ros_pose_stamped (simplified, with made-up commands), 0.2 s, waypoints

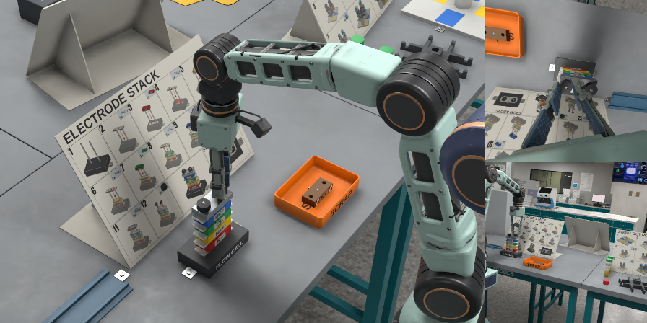R 480 28 166, 0 0 -100, -39 92 0, 24. Base. Camera -180 880 1182, 43 -61 -67, -81 -59 1
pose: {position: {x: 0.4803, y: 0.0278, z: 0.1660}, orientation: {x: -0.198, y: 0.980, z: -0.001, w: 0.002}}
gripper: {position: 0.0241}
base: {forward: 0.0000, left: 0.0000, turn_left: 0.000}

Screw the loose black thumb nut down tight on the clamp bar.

pose: {position: {x: 0.4797, y: 0.0270, z: 0.1662}, orientation: {x: -0.198, y: 0.980, z: 0.003, w: 0.001}}
gripper: {position: 0.0156}
base: {forward: 0.0000, left: 0.0001, turn_left: 0.000}
